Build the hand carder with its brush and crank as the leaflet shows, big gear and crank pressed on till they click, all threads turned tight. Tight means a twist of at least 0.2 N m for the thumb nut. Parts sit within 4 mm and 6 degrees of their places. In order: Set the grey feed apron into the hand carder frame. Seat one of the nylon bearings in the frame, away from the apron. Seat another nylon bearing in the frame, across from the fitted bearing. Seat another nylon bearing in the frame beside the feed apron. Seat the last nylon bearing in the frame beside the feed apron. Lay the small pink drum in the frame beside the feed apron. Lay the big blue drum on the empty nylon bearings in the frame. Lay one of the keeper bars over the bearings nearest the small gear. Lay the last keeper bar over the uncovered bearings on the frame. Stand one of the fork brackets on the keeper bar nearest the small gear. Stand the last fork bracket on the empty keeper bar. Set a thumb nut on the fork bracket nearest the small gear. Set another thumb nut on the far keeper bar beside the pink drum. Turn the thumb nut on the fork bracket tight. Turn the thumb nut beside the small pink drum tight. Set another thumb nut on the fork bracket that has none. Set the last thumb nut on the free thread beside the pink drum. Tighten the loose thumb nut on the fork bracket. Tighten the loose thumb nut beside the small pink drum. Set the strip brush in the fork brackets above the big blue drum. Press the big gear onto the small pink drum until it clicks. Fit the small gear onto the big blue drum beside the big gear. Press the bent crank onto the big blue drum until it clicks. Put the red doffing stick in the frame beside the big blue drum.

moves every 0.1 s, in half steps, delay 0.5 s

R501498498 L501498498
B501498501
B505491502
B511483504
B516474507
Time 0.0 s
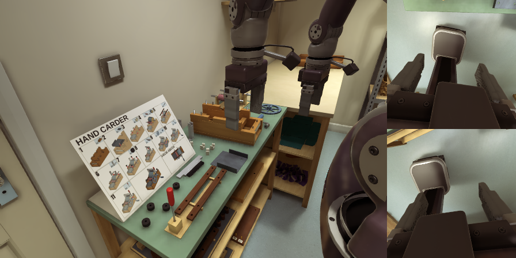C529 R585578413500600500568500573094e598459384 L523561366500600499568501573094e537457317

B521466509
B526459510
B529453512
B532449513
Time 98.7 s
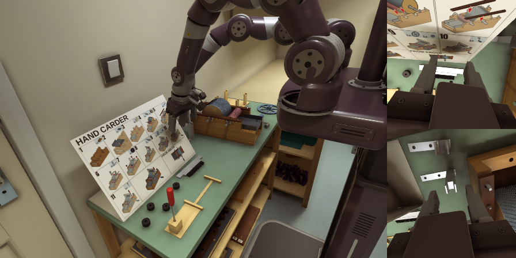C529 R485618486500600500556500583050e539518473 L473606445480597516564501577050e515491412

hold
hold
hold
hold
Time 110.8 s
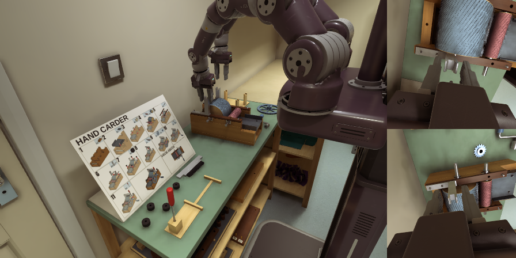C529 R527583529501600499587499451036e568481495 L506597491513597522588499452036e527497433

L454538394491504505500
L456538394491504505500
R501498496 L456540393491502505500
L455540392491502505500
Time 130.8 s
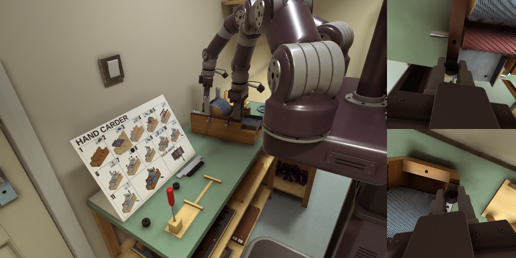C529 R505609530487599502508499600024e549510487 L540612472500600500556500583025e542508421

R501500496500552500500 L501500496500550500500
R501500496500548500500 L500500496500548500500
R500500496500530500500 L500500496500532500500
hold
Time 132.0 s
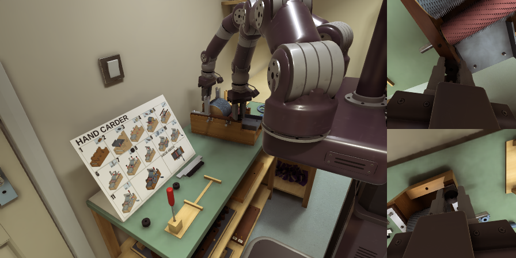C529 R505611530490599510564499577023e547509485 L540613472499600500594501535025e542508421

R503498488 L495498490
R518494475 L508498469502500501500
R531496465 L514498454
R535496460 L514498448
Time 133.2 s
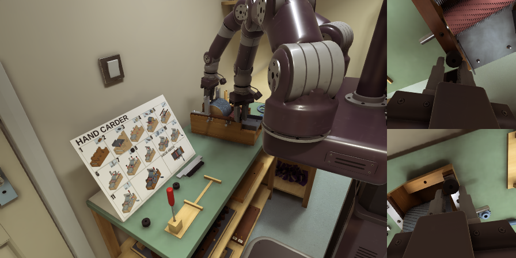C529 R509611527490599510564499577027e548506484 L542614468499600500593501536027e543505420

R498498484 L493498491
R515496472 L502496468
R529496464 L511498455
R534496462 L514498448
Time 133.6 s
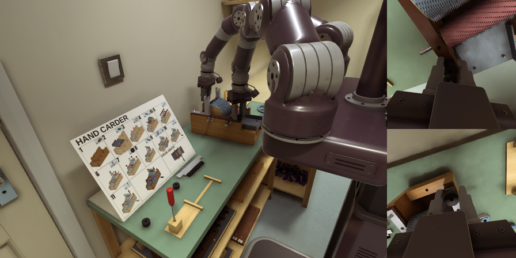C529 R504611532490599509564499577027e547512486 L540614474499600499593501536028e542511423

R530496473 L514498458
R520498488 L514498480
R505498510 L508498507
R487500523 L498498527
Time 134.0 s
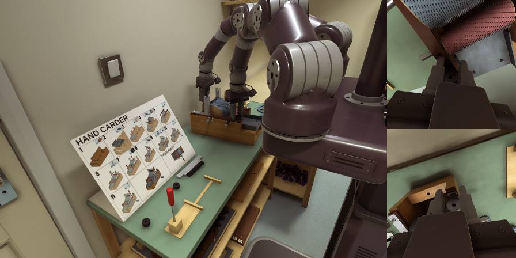C529 R503611531490599510564499577028e546511485 L539614475499600500593501536027e542510422

R472498528 L491498539
R468498532 L488498547
R473498519 L486498535
R481498503 L488498515
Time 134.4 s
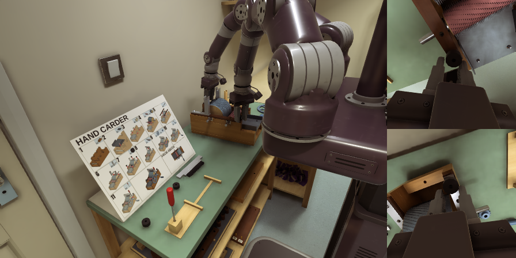C529 R509611526490599510564499577027e548506484 L542614468499600500593501536027e543505420

R497498486 L492498488
R515496472 L502496467
R528494466 L511498455
R534496462 L513498449
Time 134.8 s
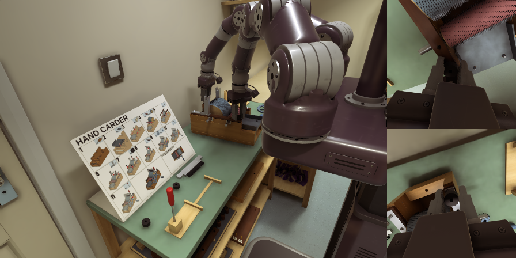C529 R504611531490599509564499577028e547512486 L540614474499600499593501536027e542511423

R530496473 L514498458
R520496488 L516498481
R503496510 L509498506
R484500524 L498498527
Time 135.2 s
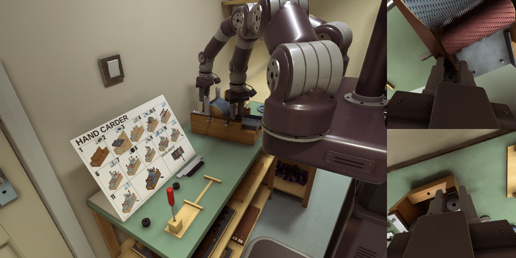C529 R503611531490599510564499577028e546511485 L539614475499600500593501536027e542510422

R474500528 L488498541
R469498529 L488498547
R472498521 L489498534
R481498503 L488498515
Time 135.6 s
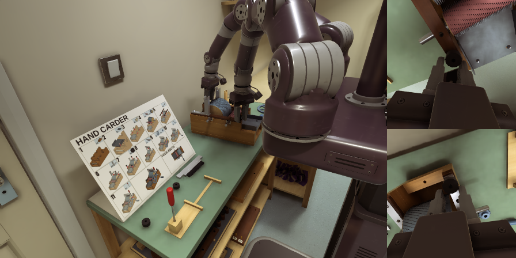C529 R509611526490599510564499577027e548506484 L542614468499600500593501536027e543505420

R499498487 L493498491
R517496472 L504498467
R528494466 L511498455
R534496464 L513498449
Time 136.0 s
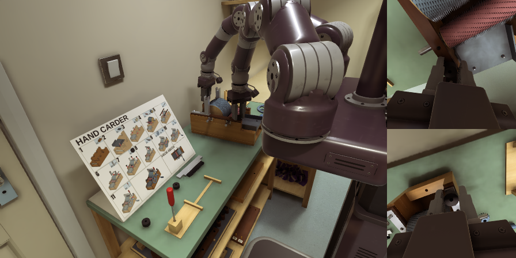C529 R504611531491599509564499577028e547512486 L540614474499600499593501536028e542511423

R528496472 L514498460
R521496491 L514498480
R503496508 L509498506
R485500522 L498498527
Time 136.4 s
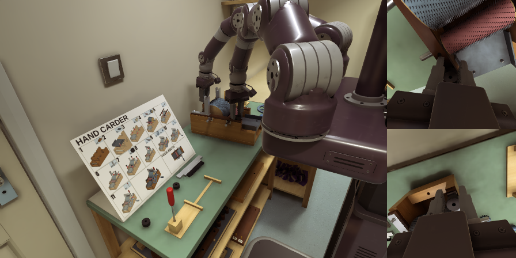C529 R503612531490599510564499577028e546511485 L539614475499600500593501536027e542510422

R472500528 L491498539
R469500529 L488498547
R474498522 L486498535
R481498503 L488498515
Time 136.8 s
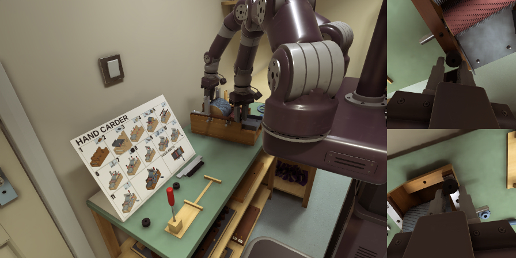C529 R509611527490599510564499577027e548506484 L542614468499600500593501536027e543505420

R497496486 L494498489
R515496472 L502496467
R529494464 L511498455
R534494462 L513498449
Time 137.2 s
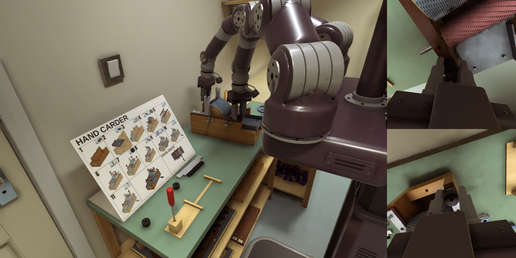C529 R504611532490599509564499577028e547512486 L540614474499600499593501536027e542511423

R527496470 L512498459
R517498485 L511498478
R508498497
hold
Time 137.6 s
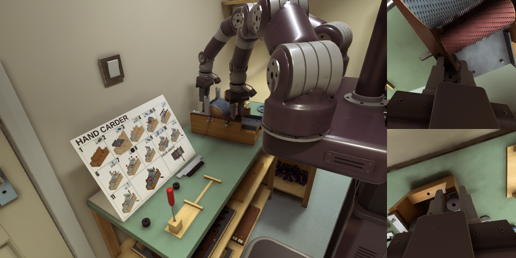C529 R503612531490599510564499577027e546511485 L539614475499600500593501536027e542509422

L502498501
hold
hold
hold
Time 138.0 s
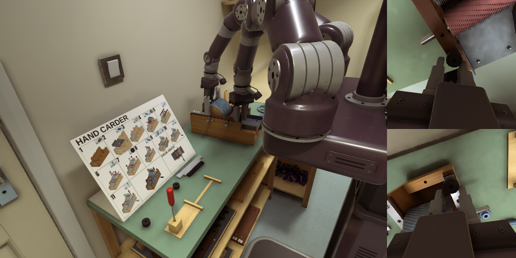C529 R509611526490599510564499577027e548506483 L542614468499600500593501536027e543505420

hold
L500498496
R500496496
R500496496
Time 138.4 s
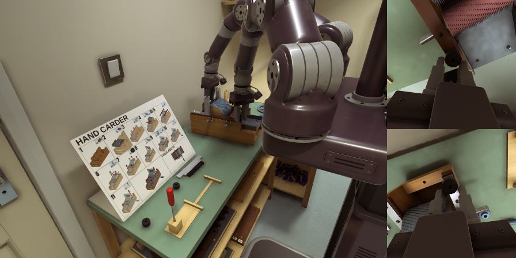C529 R509611527490599510564499577027e548506484 L542614468499600500593501536027e543506420

hold
hold
R504498501 L504498500
R504498506 L507498503
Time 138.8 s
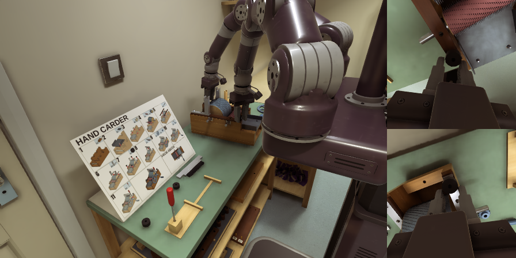C529 R509611527490599510564499577027e548506484 L542614468499600500593501536027e543505420

R490498513 L500498515
R477498521 L492498531
R467496528 L487498544
R468498526 L487498544
R476498512 L488498525
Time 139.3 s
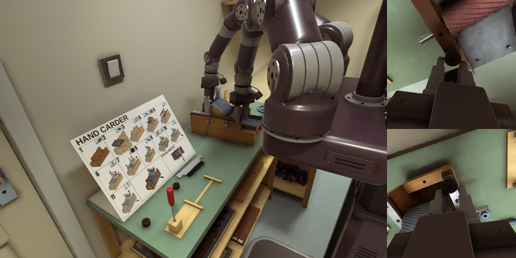C529 R509611527490599510564499577027e548506484 L542614468499600500593501536027e543505420

R488498493 L490498505
R506496479 L497498480
R522496472 L506496464
R528496466 L511496457
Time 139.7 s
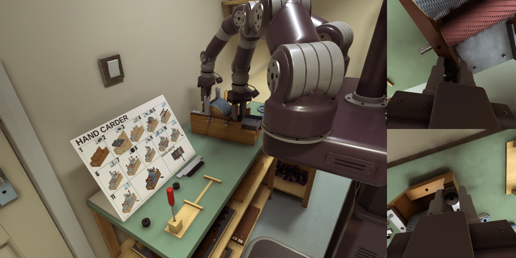C529 R504611531491599509564499577028e547511485 L540614474499600499593501536027e543510422

R528496466 L511498455
R522496483 L513498473
R514498497 L513498490
R497498512 L506498513
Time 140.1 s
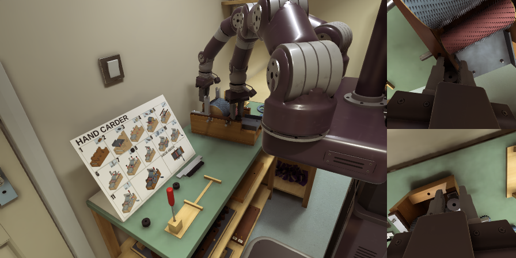C529 R503611531490599510564499577028e546512485 L539614475499600500593501536027e541510423

R484498519 L496500526
R479498522 L491498533
R478498517 L492498531
R483498506 L490498515
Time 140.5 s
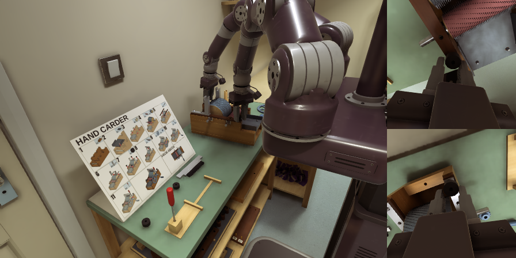C529 R508611527490599510564499577027e548507484 L541614469499600500593501536027e543506420

R488498493 L488496502
R504498480 L496498483
R517496474 L503498471
R523496470 L507498462
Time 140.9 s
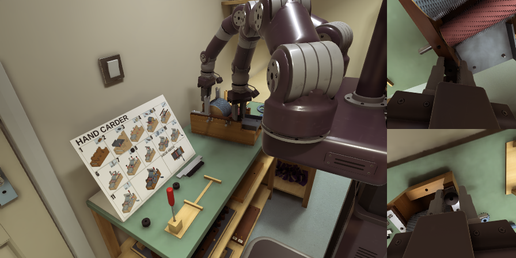C529 R504611531490599509564499577028e547511485 L540614474499600499593501536027e543509422

R524496471 L510498463
R520496482 L513498473
R513498499 L514498493
R497498512 L504498512
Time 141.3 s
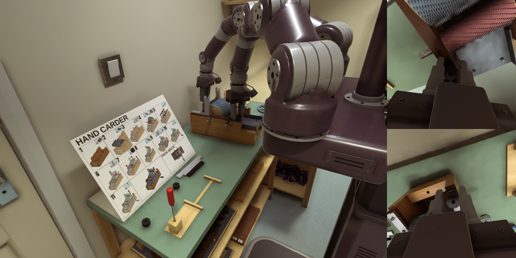C529 R504611531490599510564499577028e546512485 L539614474499600500593501536027e542510422

R484498519 L496498526
R479498522 L493498534
R478500517 L492498531
R482498508 L489496517
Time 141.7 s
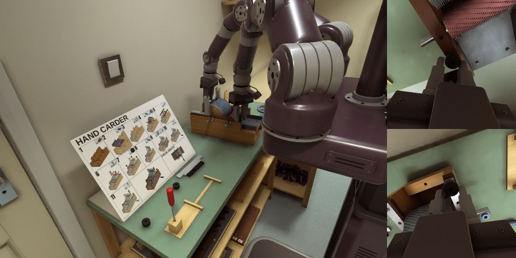C529 R508611527490599510564499577027e548507484 L542614469499600500593501536027e543506420

R490498492 L490496503
R504496480 L496498483
R517496474 L503498471
R523496470 L507498460
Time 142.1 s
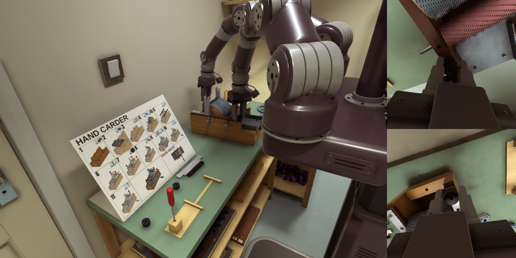C529 R504611531490599509564499577028e547511485 L540614473499600499593501536027e543509422

R524496471 L509498461
R519496484 L512498475
R514498497 L513498490
R498498510 L505498510
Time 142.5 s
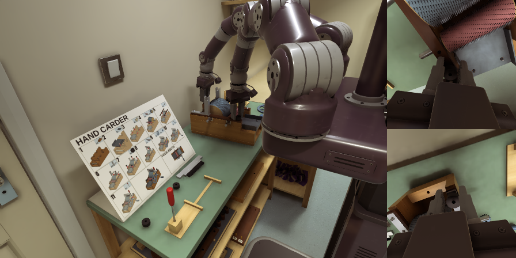C529 R504611531490599510564499577028e546512485 L539614474499600500593501536027e542510422

R484498518 L497500525
R479498522 L493498534
R477498519 L491498533
R483498506 L488498519
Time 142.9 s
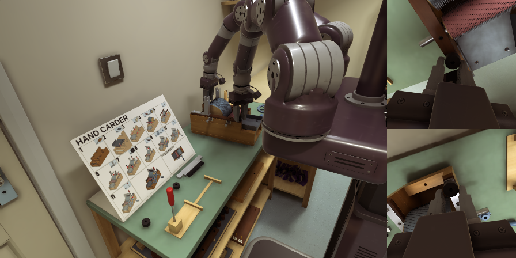C529 R508611528490599510564498577027e548507484 L541613469499600500593501536027e543506420

R488498493 L488498502
R504498480 L496498483
R517496474 L505496470
R523496468 L508498462
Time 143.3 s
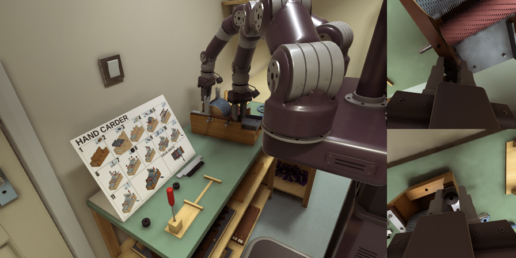C529 R504611531490599509564499577028e547511485 L540614473499600499593501536027e543509422

R524496471 L510498463
R519496479 L510498474
R510498491 L507498488
R504498495 L503498497
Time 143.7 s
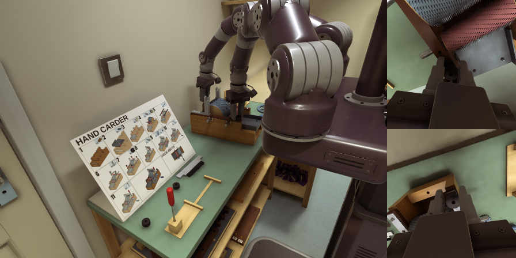C529 R504611531490599510564499577028e546512485 L539614474499600500593501536027e542510422

hold
hold
hold
hold
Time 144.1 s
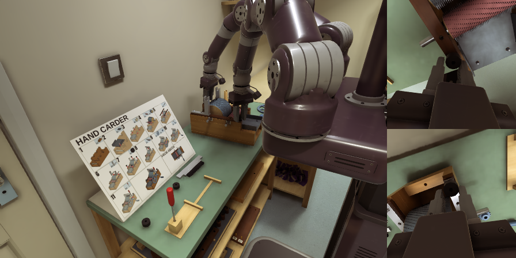C529 R508611527490599510564498577028e548507484 L541614469499600500593501536027e543506420

R501498496
hold
R501498498
R501498498
hold
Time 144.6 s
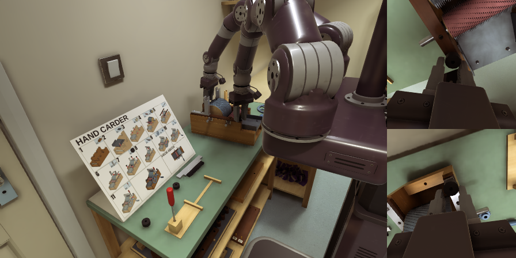C529 R508611527490599510564499577027e548507484 L541614469499600500593501536027e543506420

hold
R504498500 L505498498
R505498504 L507498503
R494496510 L501498513
R482496519 L495498524
R477498525 L493498534
R479498522 L491498533
R485498511 L491498522
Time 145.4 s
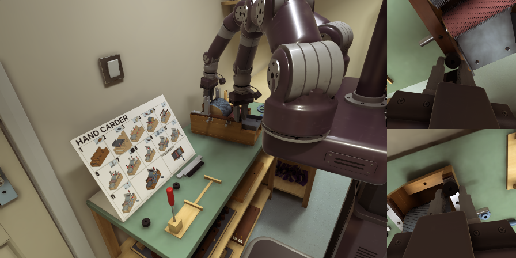C529 R508611527490599510564499577027e548507484 L542614469499600500593501536027e543506420

R493498502 L495498507
R507498488 L501496486
R517496479 L507496472
R514496482 L506496479
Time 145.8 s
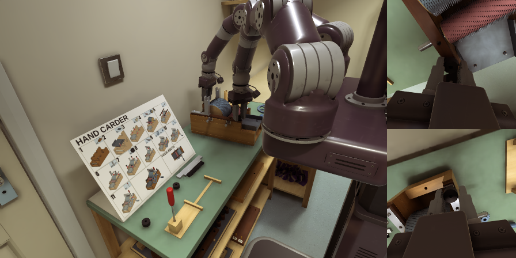C529 R505611530490599509564499577028e547511485 L540614472499600499593501536027e543509422

R506496491 L504498491
hold
R501500498500500500473 L500500500500500500473
hold
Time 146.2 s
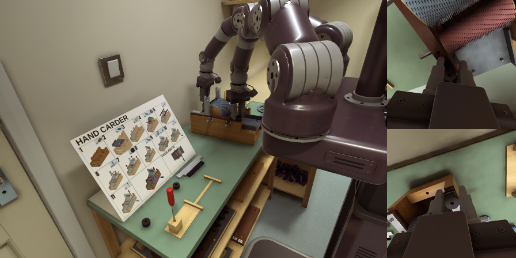C529 R504612531490599509564499577027e547512485 L539614475499600500593501536027e542510422

R501496496 L501498496
hold
R501496496500502500500 L501498496500502500500
R501496496502516501500 L501498496500516500500
